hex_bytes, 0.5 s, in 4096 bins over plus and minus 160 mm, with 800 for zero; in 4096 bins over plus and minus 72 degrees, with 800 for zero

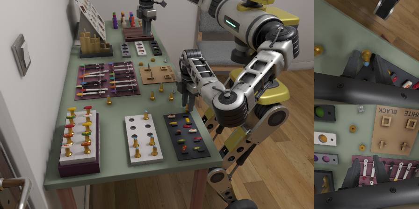R -48 454 1263, -1 100 0, 49 0 -87, 27. L 127 608 860, 1 100 0, 49 -1 -87, 30. Base. Camera 636, 0 57 82, 100 -1 0

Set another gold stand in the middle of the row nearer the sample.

800800800800800800C037F67FF7E5800800800FF1800800800
